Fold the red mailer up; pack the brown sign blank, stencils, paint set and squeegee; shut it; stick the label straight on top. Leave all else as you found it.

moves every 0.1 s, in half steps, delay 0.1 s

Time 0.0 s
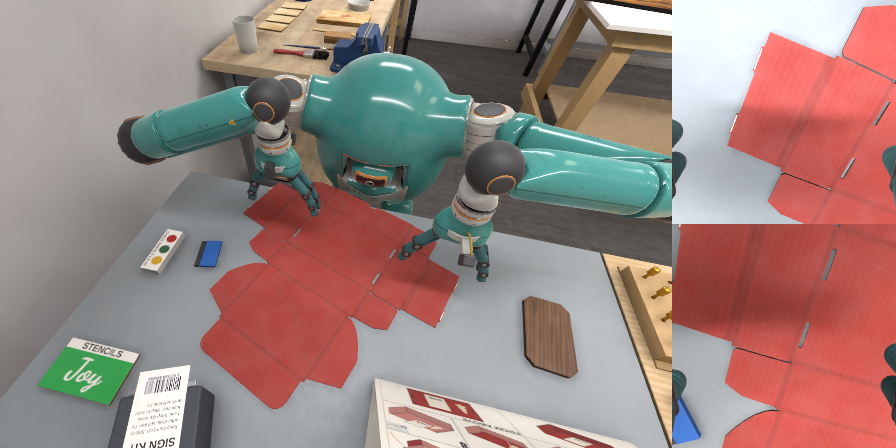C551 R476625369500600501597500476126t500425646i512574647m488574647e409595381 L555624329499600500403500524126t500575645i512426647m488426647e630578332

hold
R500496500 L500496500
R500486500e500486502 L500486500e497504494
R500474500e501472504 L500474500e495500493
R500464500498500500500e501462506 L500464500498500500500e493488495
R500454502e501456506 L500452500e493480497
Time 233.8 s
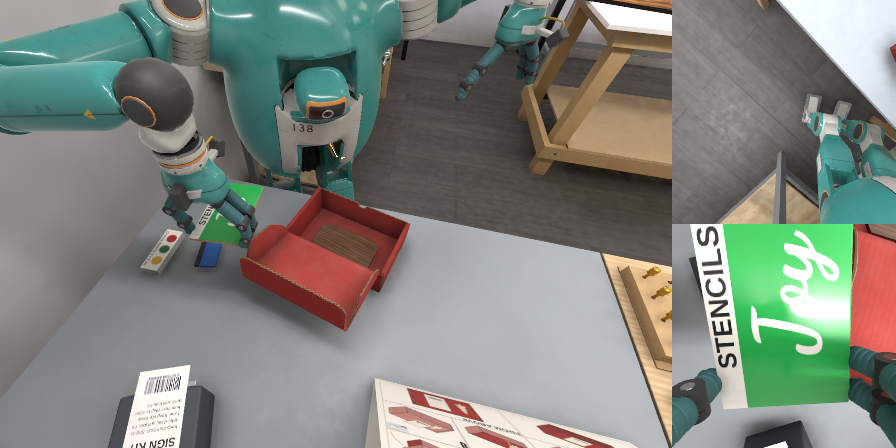C551 R458602330500600501599500489079t500452645i512547646m488547646e387555347 L585575402500600501411500455126t500588637i512412638m488413638e619526468

R620500539502446500500e611504449
R620500539502446498500e615486459
R620504539500444498500e617488470
R616512537500444498500
R613528536500446498500
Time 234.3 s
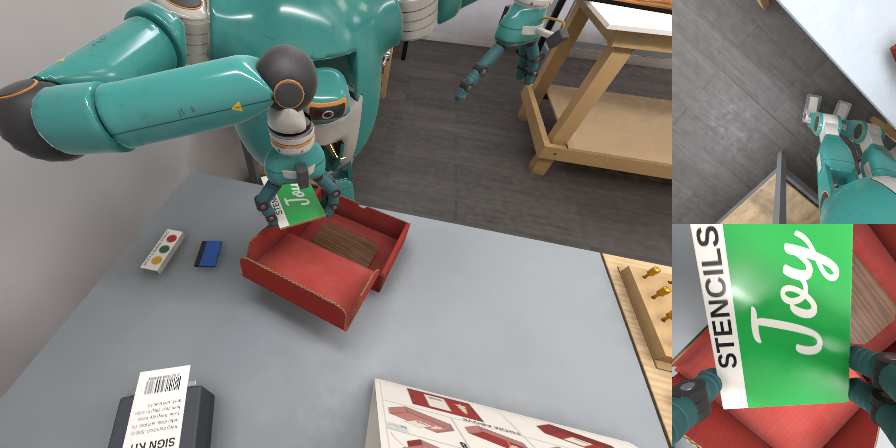C551 R492603341499600501591500541079t500452645i512547646m488547646e419555334 L585575402500600501410500455126t500588637i512412638m488413638e619526468

R601554532500448500500
R588570528500448500500
R566570521500456498500
R547560514500466498500
R534548511500474498500
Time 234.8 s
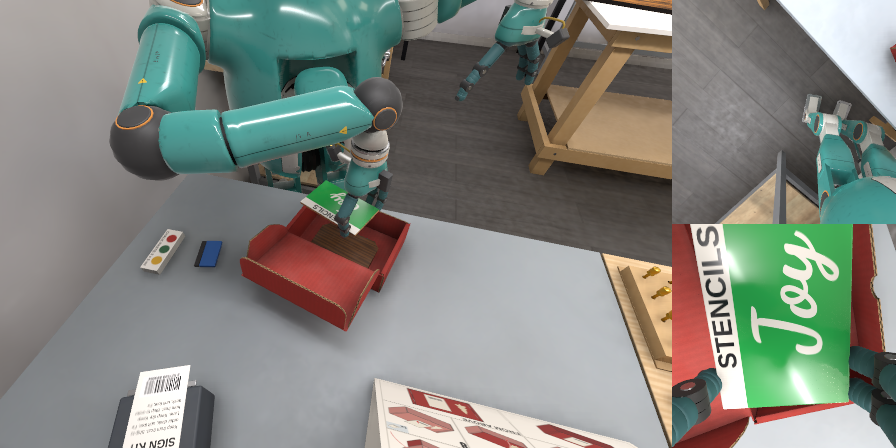C551 R518617350499600501561500579079t500452645i512547646m488547646e445563335 L585575402500600501411500455126t500588637i512412638m488413638e619526468

R524534508500480498500
R513518504
hold
hold
hold
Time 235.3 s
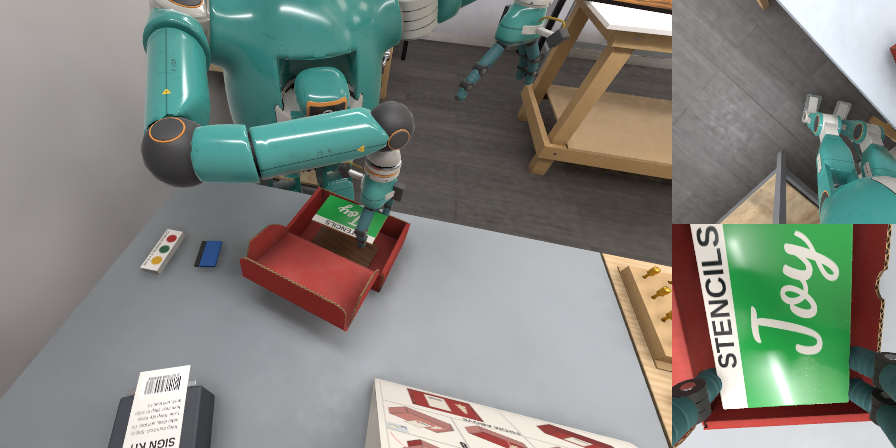C551 R523625351500600501548499588079t500452645i512547646m488547646e450567336 L585575402500600501411500455126t500588637i512412638m488413638e619526468

R496532499500500500500
R493564497
R496574499
R500566500
R500556500
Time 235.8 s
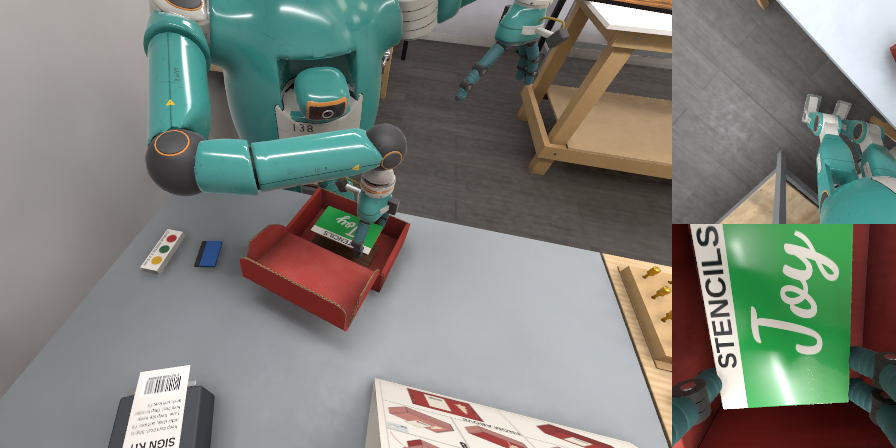C551 R522636351500600501548499588079t500452645i512547646m488547646e449574337 L585575402500600501411500455126t500588637i512412638m488413638e619526468

R500544500
R500524498
hold
R500500500
hold
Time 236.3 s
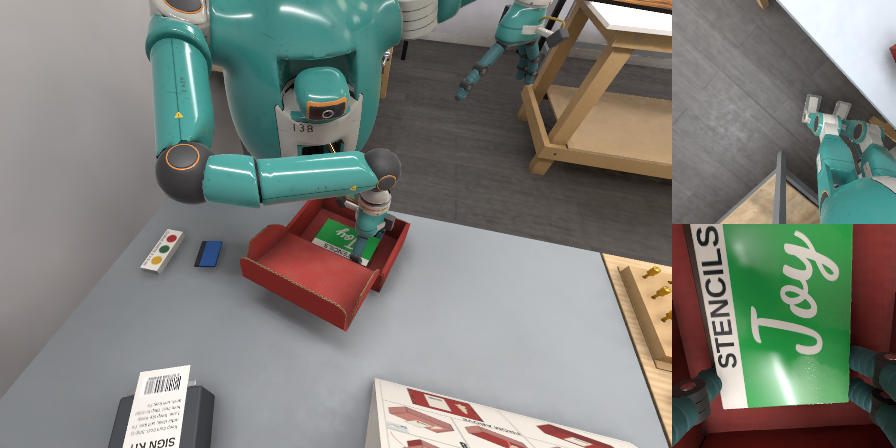C551 R522646351500600501548499588079t500452645i512547646m488547646e449579339 L585575402500600500411500455126t500588637i512412638m488413638e619526468

hold
R500502500
R500506500
R500510500
R500510500
R500498500
hold
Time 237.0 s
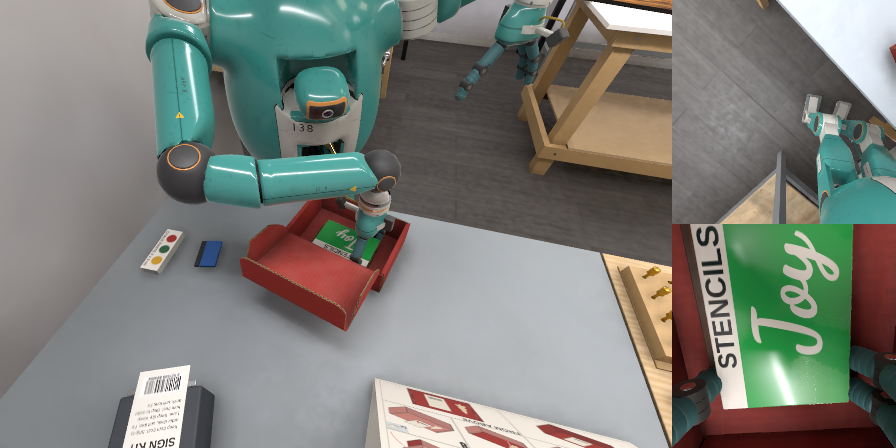C551 R522647351500600500548500588079t500452645i512547646m488548646e450579339 L585575403500600501411500455126t500588637i512412638m488413638e619526468

hold
hold
hold
hold
Rt500509500i500493500m500492500
R498500500t500501500i500500501m500500501
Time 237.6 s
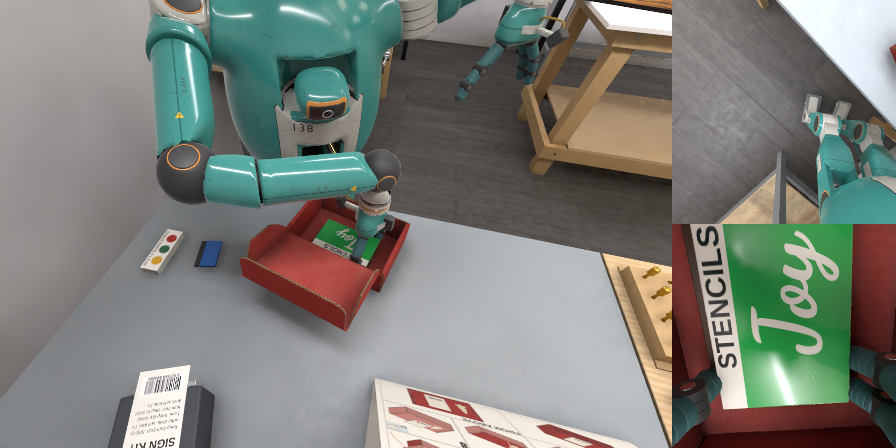C551 R522646351500600501548500588079t500452645i512547646m488548646e450579339 L585575402500600501411500455126t500588637i512412638m488413638e619526468

Rt500498500i500502500m500502500
Rt500498500i500503500m500503500
Rt500496500i500503500m500503500
Rt500493500i500506500m500506500
Rt500493500m500505500
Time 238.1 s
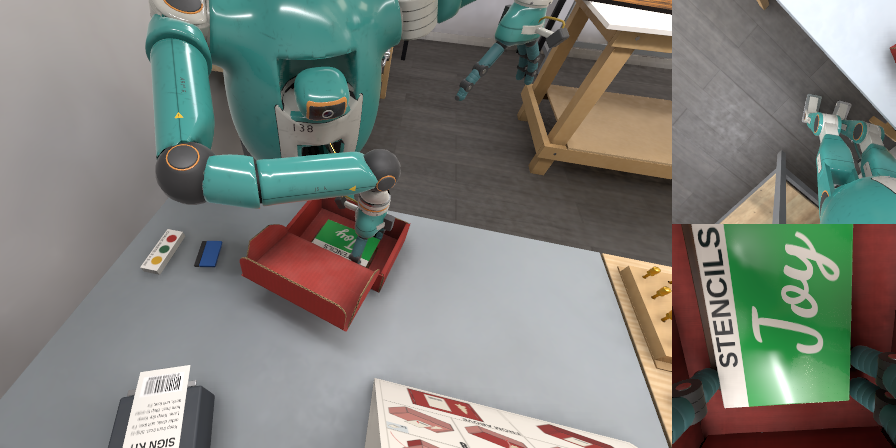C551 R522646351500600501548500588086t500448645i512551647m488551647e449579339 L585575402500600501411500455126t500588637i512412638m488413638e619526468

Rt500494500i500503500m500503500
Rt500499500
Rt500501500
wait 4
R500496500
R500490500
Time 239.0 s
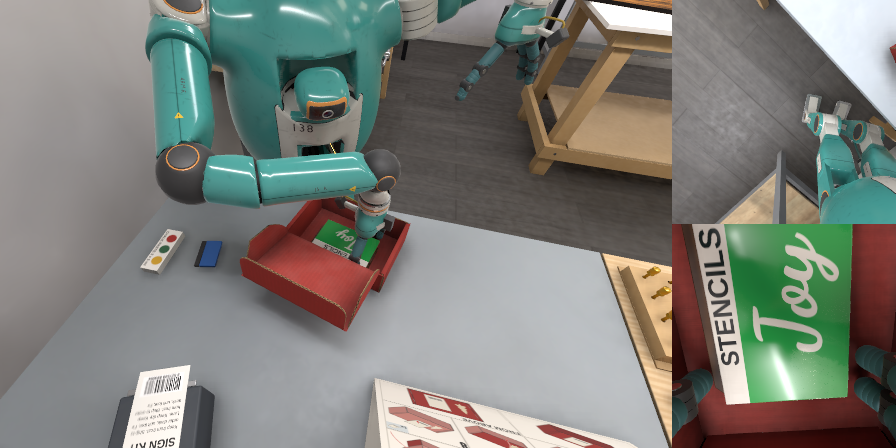C551 R522646351500600501548499588094t500444645i512555647m488555647e449579339 L585575402500600501411500455126t500588637i512412638m488413638e619526468

R500488500
hold
hold
hold
R500462500
R496424501t500504500i500497500m500496500
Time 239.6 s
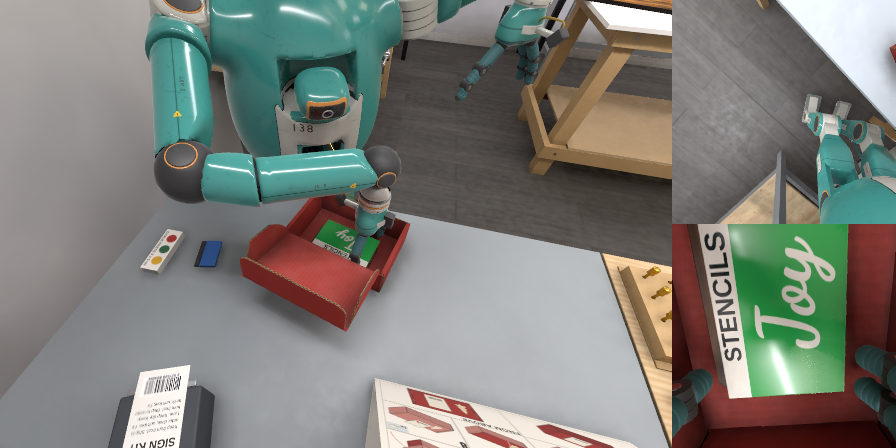C551 R522644351500600501548499588094t500444645i512555647m488555647e449578339 L585575402500600501411500455126t500588637i512412638m488413638e619526468

R482400501500510500500t500512500i500489500m500488500
R462394502500520500500i500489500m500488500
R433406501500526502500t500509500i500489500m500488500
R409422499500530502500t500505500i500495500m500495500
R396436499500532500500t500504500i500495500m500495500
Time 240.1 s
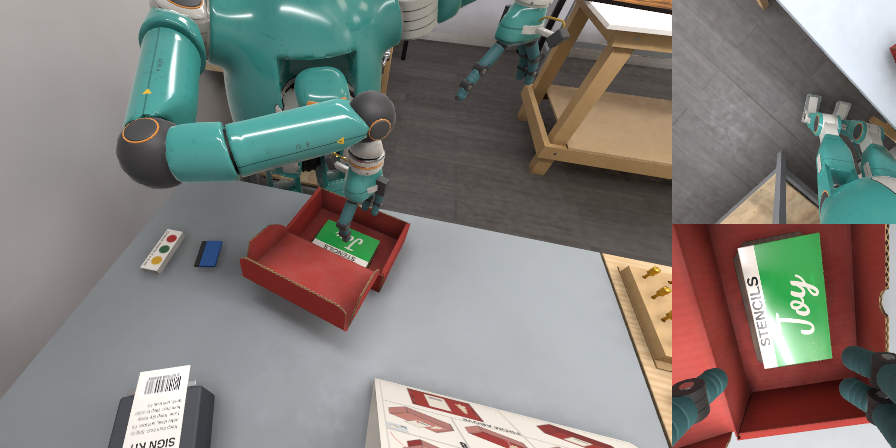C551 R514619351500600500559500581073t500454645i512545647m488544647e441566334 L585575403500600501411500455126t500588637i512412638m488413638e619526468

R389444500500534500500t500505500i500495500m500496500
R384452499502534502500t500500501i500494500m500494500
R382460499502534502500t500508500i500489499m500489499e382464522
R378472500502534502500t500503500i500498500m500498500e374466535
R376484498502534502500t500502500i500502500m500502500e369470552
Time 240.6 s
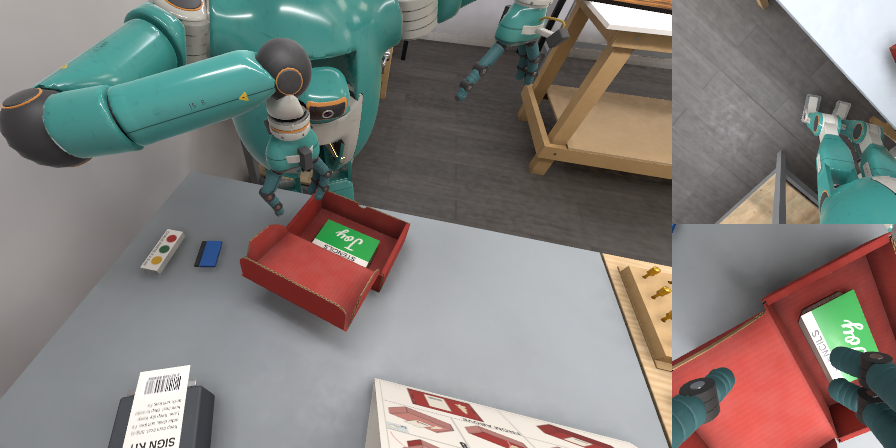C551 R480603351501600500583500556056t500461646i512534647m488534646e404555338 L585575402500600501411500455126t500588637i512412638m488413638e619526468

R376496488500534502500
R381506477500534500500i500503500
R382520473502534500500
R384534475500534502500
R388548484500532502500
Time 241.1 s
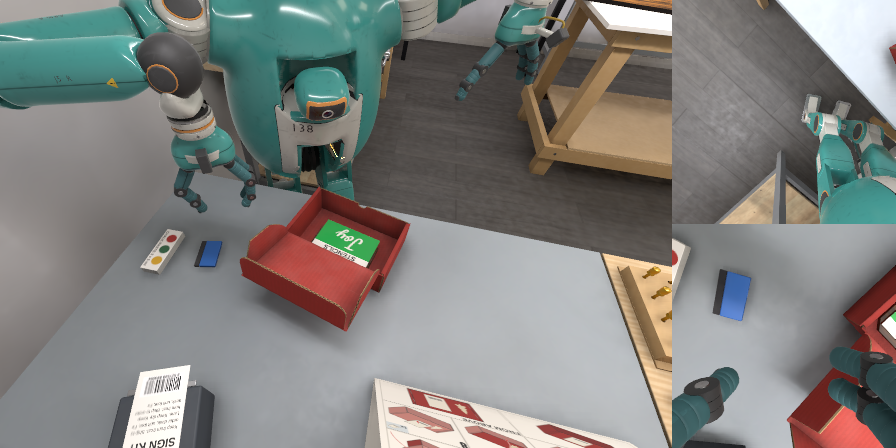C551 R450604347501600500596499529059t500461646i512538647m488537646e376549356 L585575402500600500411500455126t500588637i512412638m488413638e619526468

R394558495500530500500
R396564507500532500500
R399568517498532500500
R407570524498532500500
R415570524500530500500
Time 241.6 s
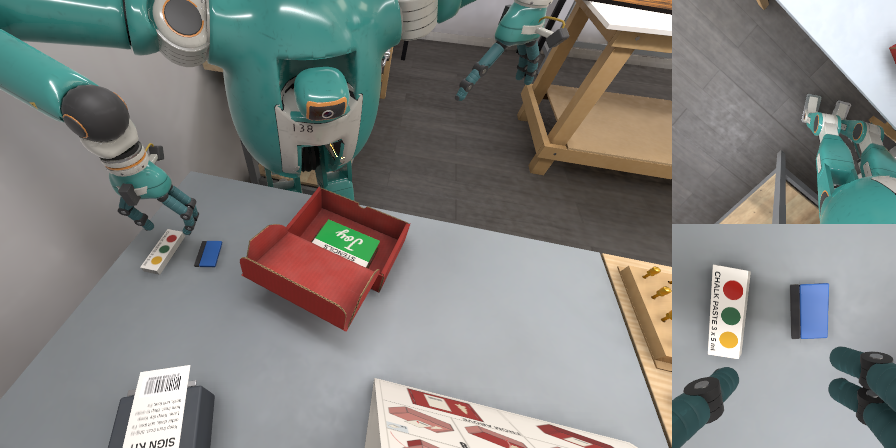C551 R418622347500600500600500495060t500461646i512538647m488538646e360532386 L585575403500600500411500455126t500588637i512412638m488413638e619526468

R438570514500524500500
R462566504500516500500
R484556499
R496544499498502502500
R500524500
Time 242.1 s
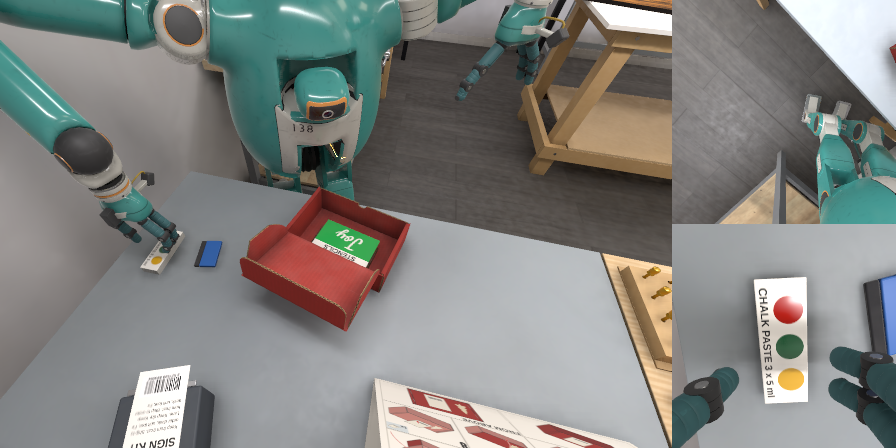C551 R405639350500600500598500479060t500461646i512538647m488538646e359536386 L585575402500600501411500455126t500588637i512412638m488413638e619526468

R500506500500500500500
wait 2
R500500500
hold
R500502502
R501504504
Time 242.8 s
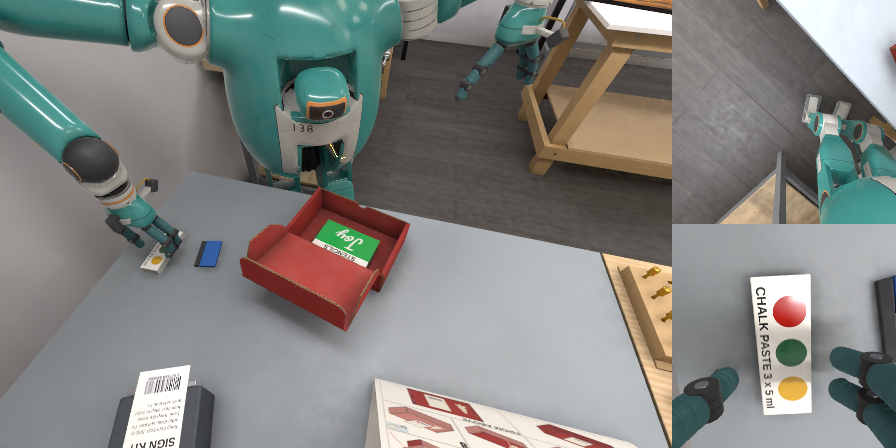C551 R405641350500600500598500479060t500461646i512538647m488538646e359536385 L585575402500600501411500455126t500588637i512412638m488413638e619526468

R503506506
R503506506
R503506506
R503506508
R501508506
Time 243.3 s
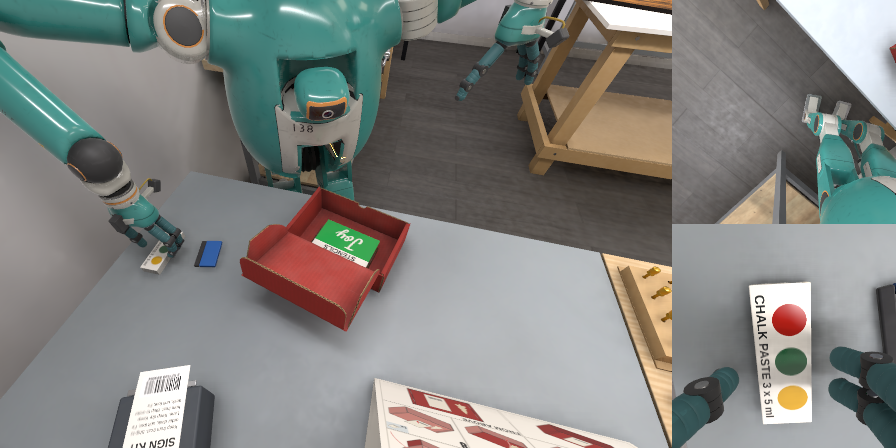C551 R406643351500600500598500479060t500461646i512538647m488538646e359537385 L585575402500600501411500455126t500588637i512412638m488413638e619526468

R500508502
R500510500
R500510500
R500510500
R500510500
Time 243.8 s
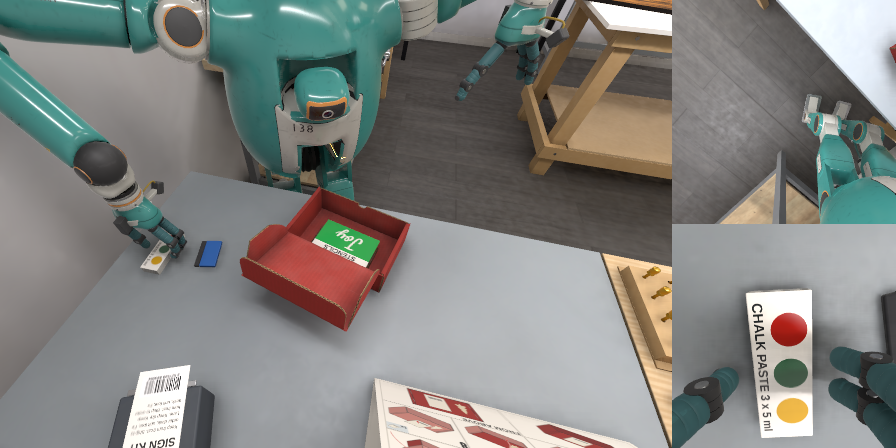C551 R406645352500600500598500479060t500461646i512538647m488538646e359539384 L585575402500600501411500455126t500588637i512412638m488413638e619526468

R500510500
R500510500
R500512500
R500512500
R500510500
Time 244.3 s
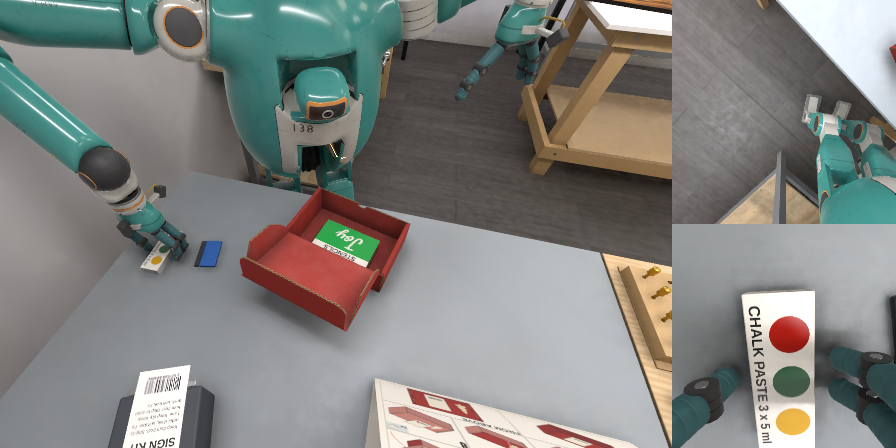C551 R406648352500600500598500479060t500461646i512538647m488538646e358541383 L585575402500600501411500455126t500588637i512412638m488413638e619526468

R498500500
hold
hold
hold
hold
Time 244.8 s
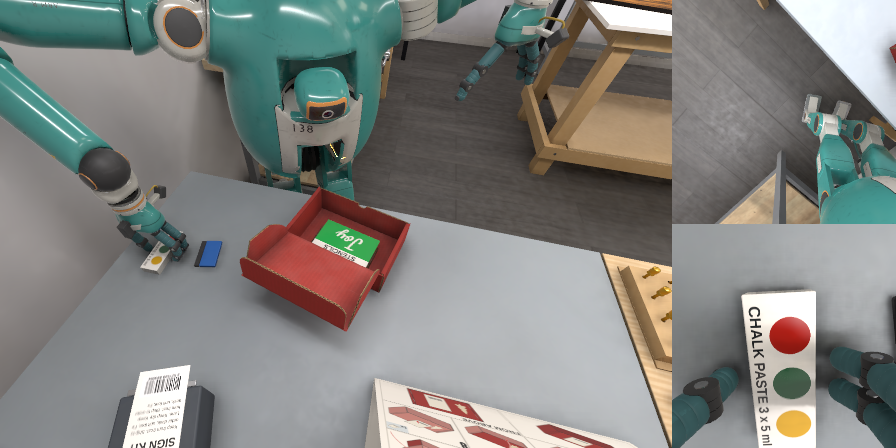C551 R406648352500600500598500479060t500461646i512538647m488538646e358541383 L585575403500600501411500455126t500588637i512412638m488413638e619526468

hold
Rt500508500i500492500m500493500
Rt500512500i500488500m500488500
R500502498t500512500i500488500m500488500
Rt500513500i500488500m500488500
Rt500503499i500498500m500499500
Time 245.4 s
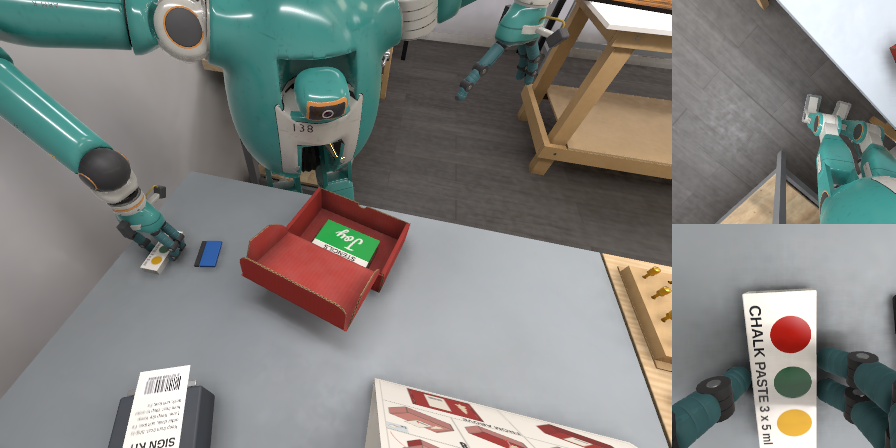C551 R406648352500600500598500479040t500470646i512528647m488527647e358541383 L585575403500600500411500455126t500588637i512412638m488413638e619526468

Rt500507498i500496499m500496499
Rt500511497i500494498m500494498
Rt500512497i500493498m500492498
Rt500512497i500492498m500491498
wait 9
R500494500
R500484502
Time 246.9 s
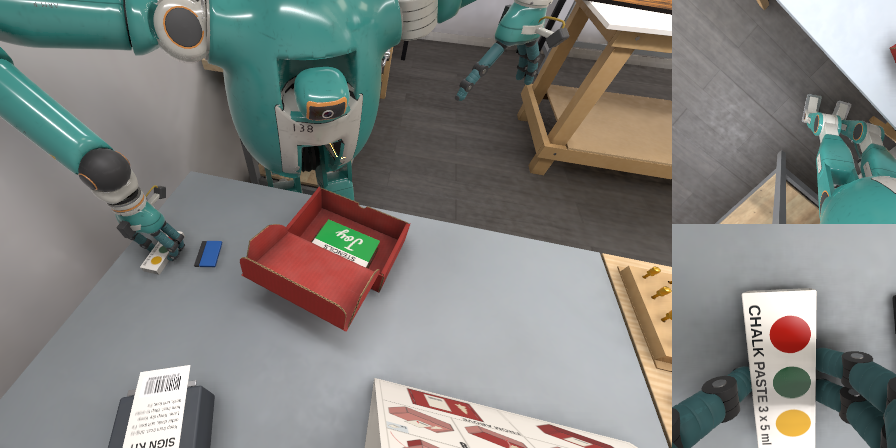C551 R406648352500600500598500479035t500473645i512526646m488525646e358541383 L585575403500600501411500455126t500588637i512412638m488413638e619526468

R500472500
R502462500
R500444500
R500434502
R502454502
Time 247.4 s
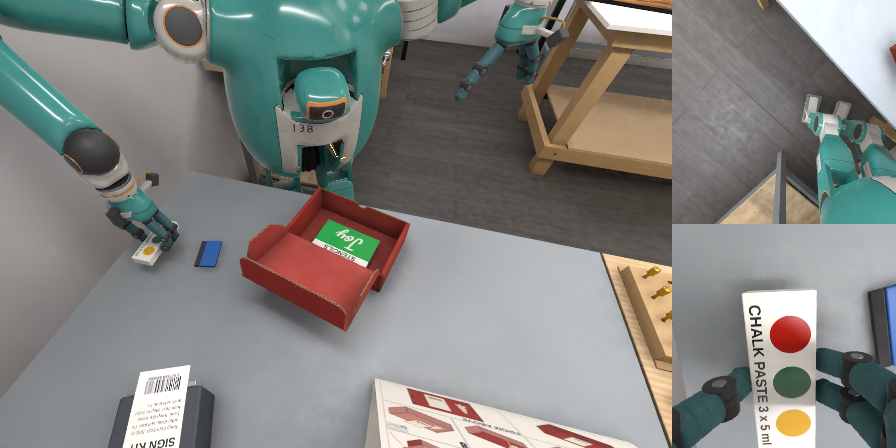C551 R406637352500600500598500479035t500473645i512526646m488525646e359534387 L585575402500600501411500455126t500588637i512412638m488413638e619526468

hold
hold
hold
R526478496500502500500
R555454489500506500500
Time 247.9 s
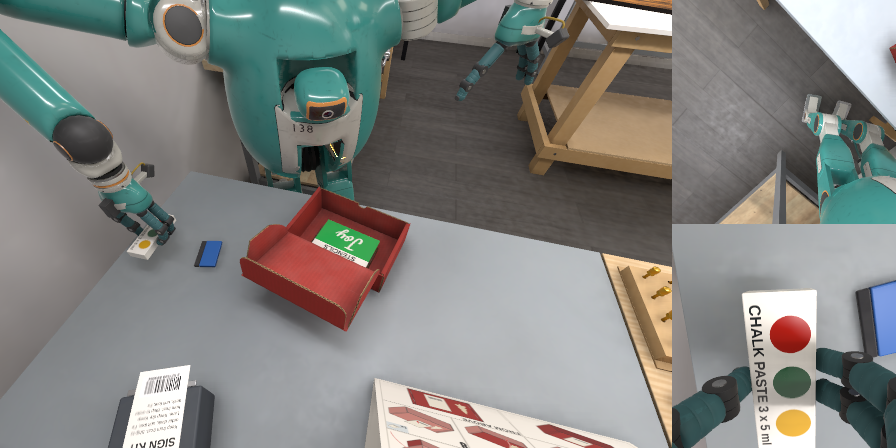C551 R408631352500600500598500479035t500473645i512526646m488525646e360530389 L584575402500600501411500455126t500588637i512412638m488413638e619526468

R575438475500508500500
R583432466500508500500
R590430469500506500500
R598430480502506500500
R605436495502508500500e551558402
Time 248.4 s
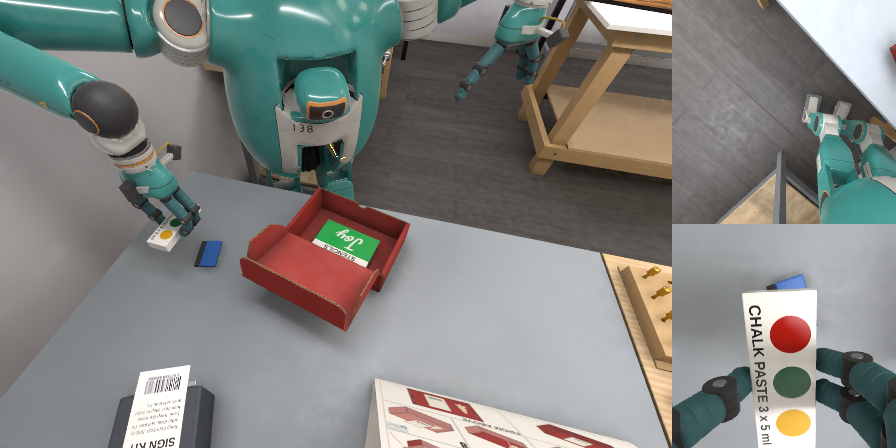C551 R429615345500600500596500473035t500473645i512526646m488525646e362540378 L585575402500600501411500455126t500588637i512412638m488413638e619526468

R607444507500508500500
R610456518500508500500
R614472528500508500500
R615486532500508500500
R616500529500508500500
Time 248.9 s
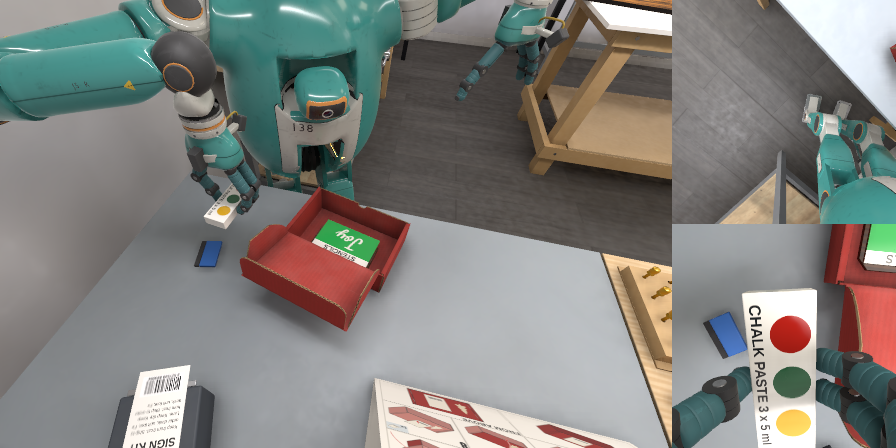C551 R460603349499600500594500466035t500473645i512526646m488525646e383553350 L585575402500600501411500455126t500588637i512412638m488413638e619526468

R618514517500508500500
R619526507502508498500
R616540501502508498500
R611550500500508498500
R605556499500508498500
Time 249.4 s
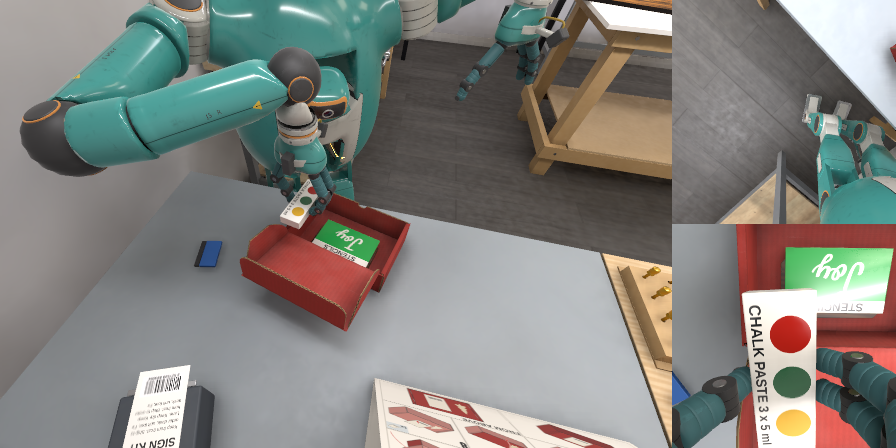C551 R492609352499600500591501458035t500473645i512526646m488525646e418562335 L585575402500600501411500455126t500588637i512412638m488413638e619526468

R599556500500506498500
R585550500500506498500
R569540499500506498500
R552530497
R538524500500502498500
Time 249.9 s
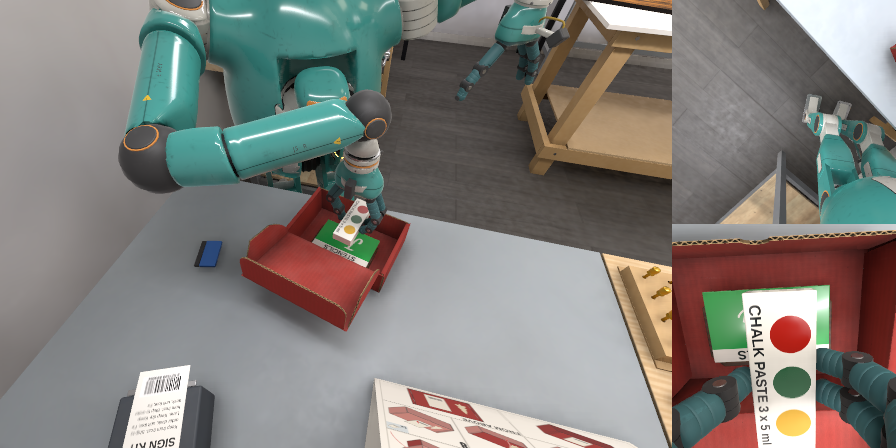C551 R516623353499600500588501453035t500473645i512526646m488526646e445570336 L585575402500600501410500455126t500588637i512412638m488413638e619526468

R520512499
R506504499
hold
hold
R498528498
R497554496
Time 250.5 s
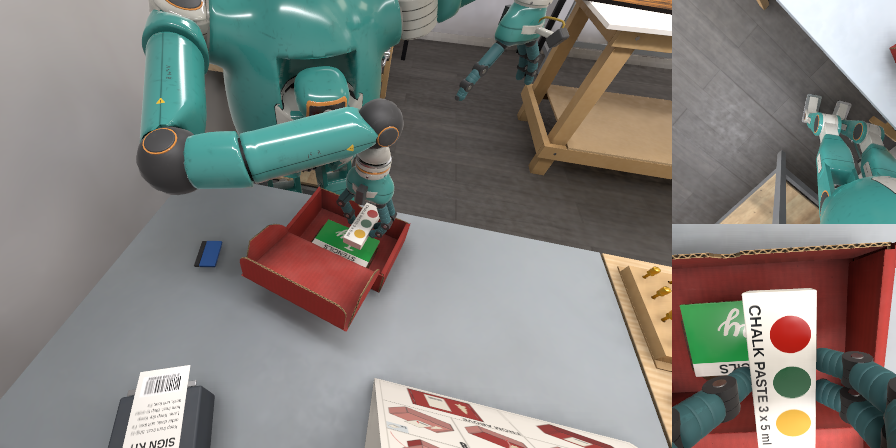C551 R519626352500600500588500452035t500473645i512526646m488526646e447573337 L585575402500600501411500455126t500588637i512412638m488413638e619526468

R498562498
R498558498
R500550500e497520505
R500538502
R500518500
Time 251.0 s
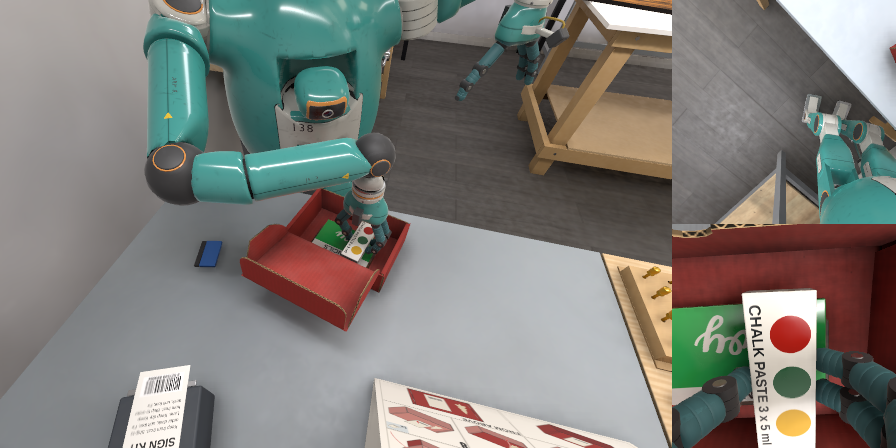C551 R519640352499600501588501452035t500473645i512526646m488525646e446579338 L585575402500600501411500455126t500588637i512412638m488413638e619526468

R500506500
hold
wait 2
R500502500
R500506500
R500510500
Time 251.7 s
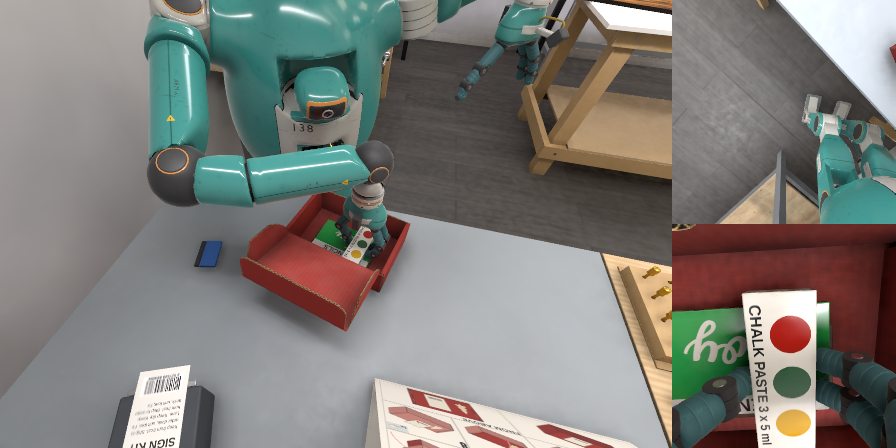C551 R519643352499600500588501452035t500473645i512526646m488525646e446580339 L585575402500600501411500455126t500588637i512412638m488413638e619526468

R500510500
R500508500
R500500500
hold
hold
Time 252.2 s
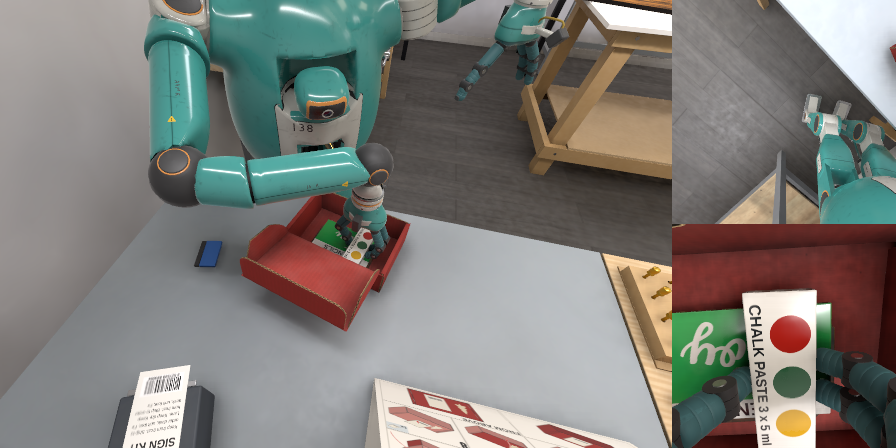C551 R519644352499600500588501452035t500473645i512526646m488525646e446581339 L585576403500600501411500455126t500588637i512412638m488413638e619526468

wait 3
Rt500506499i500495499m500495499
Rt500501500i500499500m500499500
Rt500499500i500501500m500501500
Rt500497500i500503500m500503500
Rt500496500i500504500m500504500
Rt500495500i500506500m500506500
Rt500495500m500506500
Rt500497500i500505500m500505500
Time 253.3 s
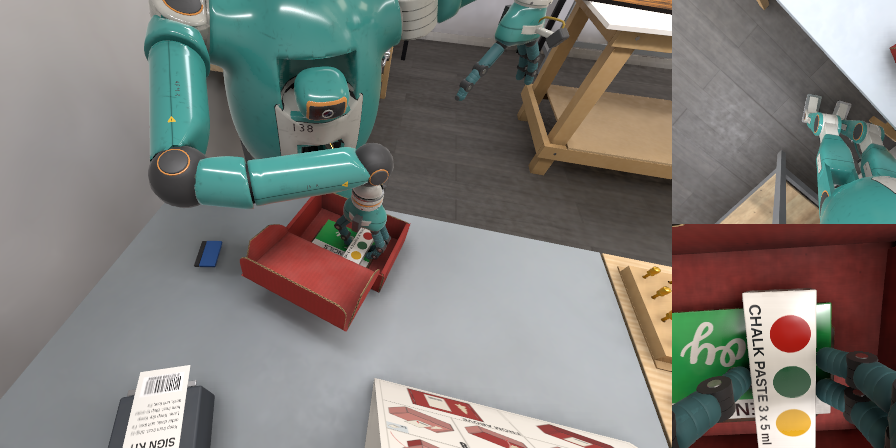C551 R519644352499600500588501452045t500468646i512530646m488530647e446581339 L585575402500600501411500455126t500588637i512412638m488413638e619526468

Ri500503500
Rm500502500
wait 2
Ri500499500
hold
R500496500m500500501
R500490500m500499500
R500488500
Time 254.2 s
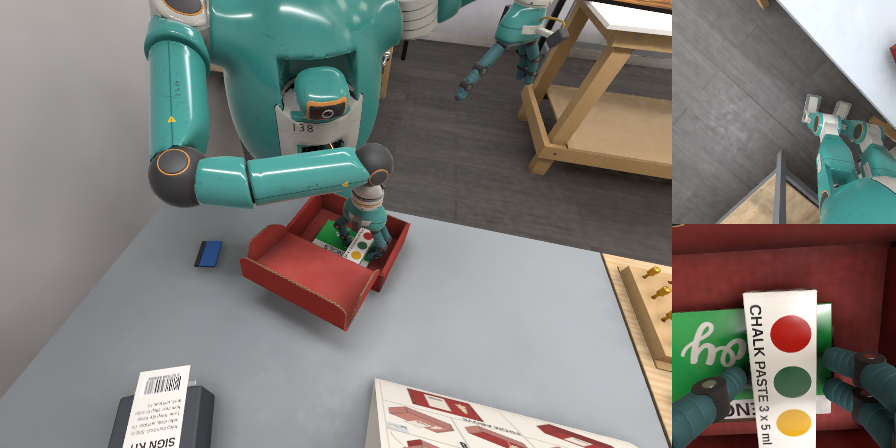C551 R519643352499600500588501452050t500466646i512533646m488534647e446580339 L585575402500600501411500455126t500588637i512412638m488413638e619526468

R500492500
hold
hold
hold
R498464500
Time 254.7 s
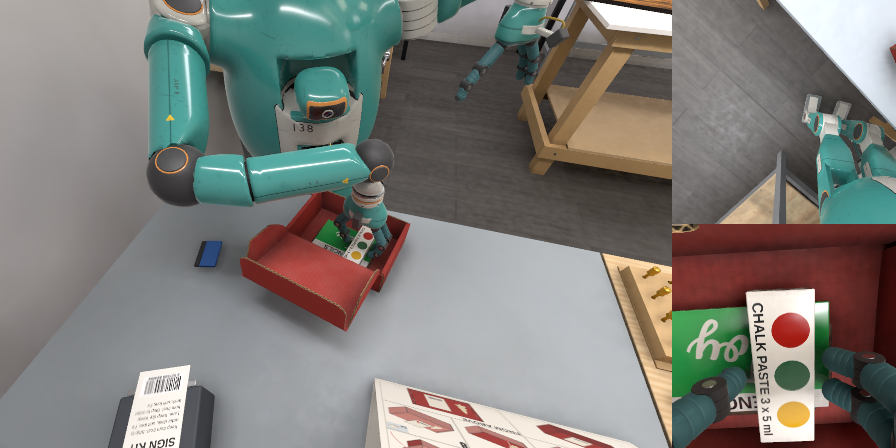C551 R519642352499600500588501452050t500466646i512533646m488533647e446580338 L585575402500600501411500455126t500588637i512412638m488413638e619526468

R496426499500502500500t500496500i500504500m500504500
R487402494498506500500t500487500i500512500m500512500
R472392489500512500500t500480500i500520500m500520500
R454392481500518500500
R441398473500520500500e445424485
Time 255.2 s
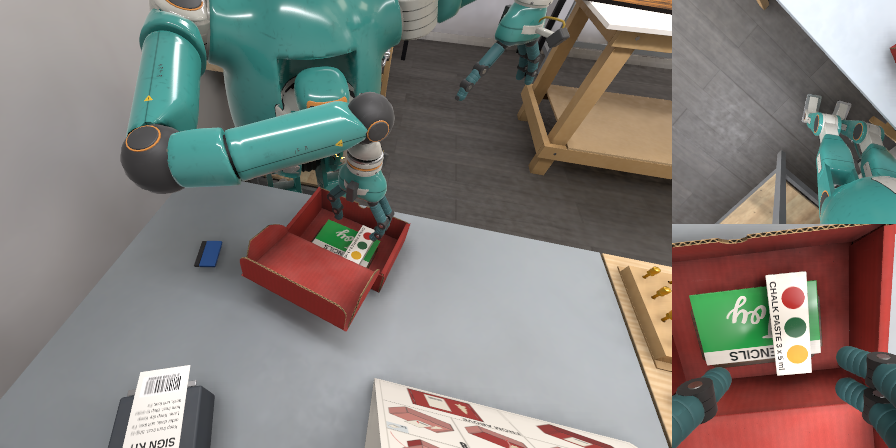C551 R514619350500600500584500446077t500452646i512546647m488546647e443570335 L585575403500600500411500455126t500588637i512412638m488413638e619526468

R432402469500522500500e431414489
R428406467502522500500e425422498
R421416465502520502500e418422508
R414424462500520502500e413432515
R406444457500522500500e406460522
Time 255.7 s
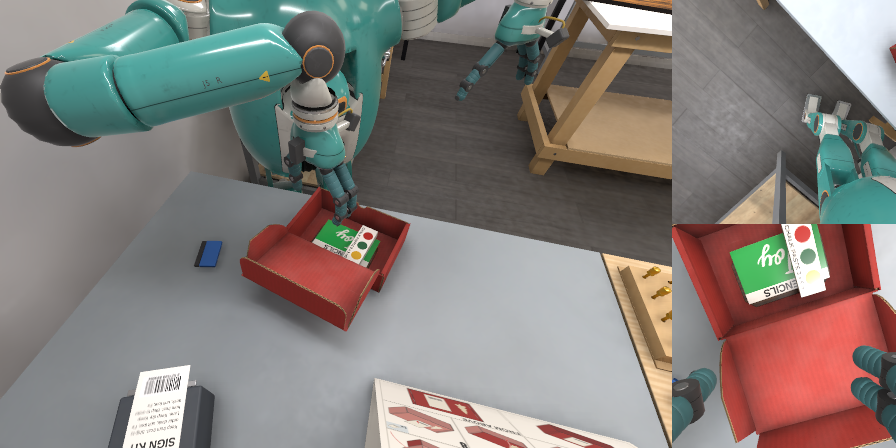C551 R494593341500600499572499430090t500446646i512553646m488553647e424549334 L585575403500600500411500455126t500588637i512412638m488413638e619526468

R397470452500522500500
R392496449500520502500
R392518449500520502500
R399542452500522500500
R405562455500522500500
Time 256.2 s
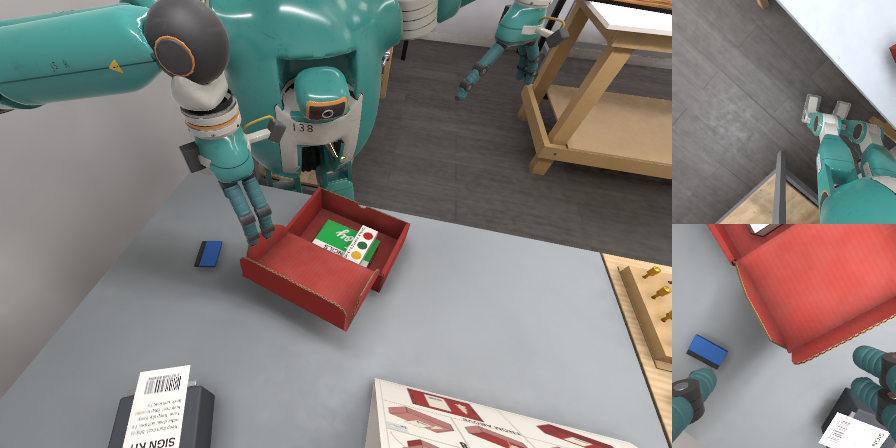C551 R465590327500600500556500417090t500446646i512553646m488553647e396544342 L585575402500600500411500455126t500588637i512412638m488413638e619526468

R414574458500520500500
R420574461500520500500
R434564468500516500500
R447552474498514500500
R460540480498510500500
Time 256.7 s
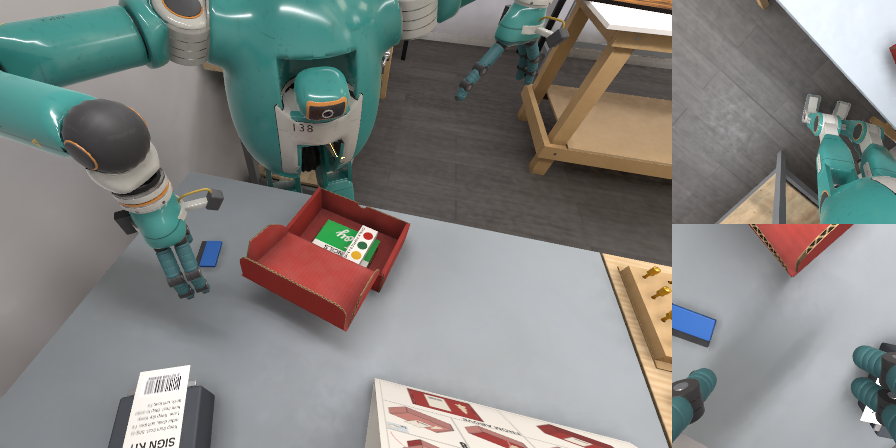C551 R443610316500600500539500408090t500446646i512553646m488553647e378550354 L585575402500600500411500455126t500588637i512412638m488413638e619526468

R471530485500508500500
R485516492
hold
R500500500
hold
hold
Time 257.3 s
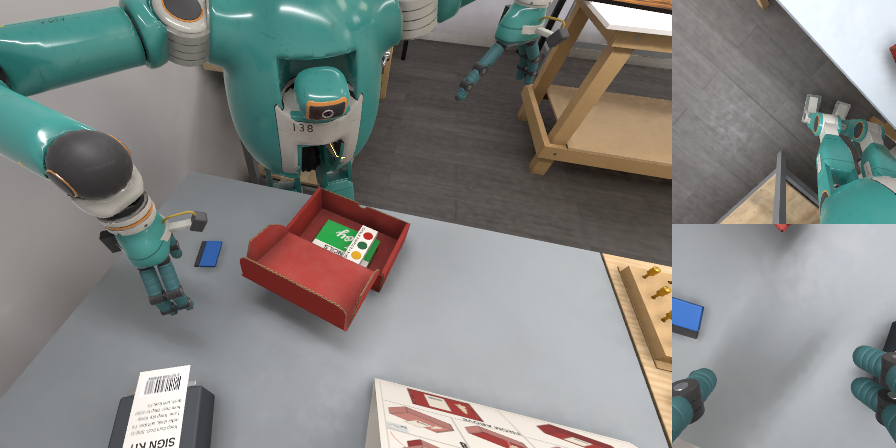C551 R439614315500600500536500407090t500446646i512553646m488553647e376551356 L585575403500600501411500455126t500588637i512412638m488413638e619526468

B499504495
B498510486
B497516476
B496522467
B495528460
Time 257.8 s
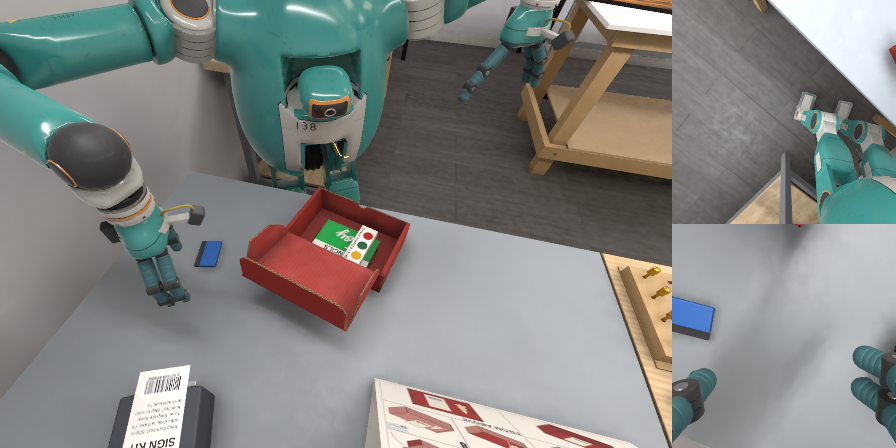C551 R437614320501600500531500405090t500446646i512553646m488553647e377551362 L587575400500600501408500460126t500588637i512412638m488413638e624526465

B495531455
B495533453
B495533452
B495532453
B495530456
